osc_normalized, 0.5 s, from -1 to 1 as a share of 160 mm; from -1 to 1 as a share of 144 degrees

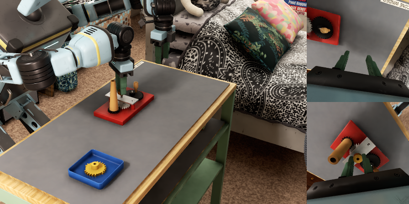R 518 23 896, 0 0 -100, -83 56 0, 25. L 561 248 942, -1 0 -100, 1 100 0, 51. Base. Camera 1229 -1043 1592, -41 76 -50, 87 49 2

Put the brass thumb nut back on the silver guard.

[0.000, 0.001, -0.042, 0.000, 0.000, 0.000, 0.99, 0.000, 0.000, 0.000, 0.000, 0.000, 0.000, 0.08, 0.000, 0.000, 0.000]
